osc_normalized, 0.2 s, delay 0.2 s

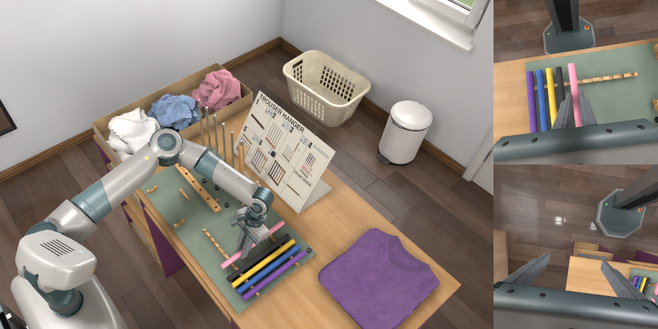R 332 -506 312, 0 0 -100, 0 100 0, 128. L 572 21 66, -30 0 -95, 0 100 0, 17. Base. Camera 143 -553 1442, 39 49 -78, 79 -62 0

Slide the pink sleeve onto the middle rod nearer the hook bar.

[0.000, 0.000, 0.000, 0.000, 0.000, 0.000, -1.00, 0.099, 0.187, 0.223, -0.001, -0.220, -0.001, 0.79, 0.000, 0.000, 0.000]
